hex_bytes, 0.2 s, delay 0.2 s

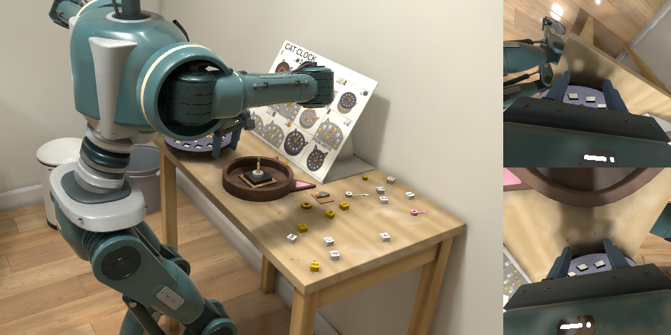R -45 706 1414, -14 98 13, -67 0 -74, 60. L -204 706 1556, 14 98 -13, 66 1 75, 60. Base. Camera 1519, 2 47 88, 100 -4 0

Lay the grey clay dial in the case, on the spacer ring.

7CA82C69E81F80985874678E81E6AA81581085B749800800800
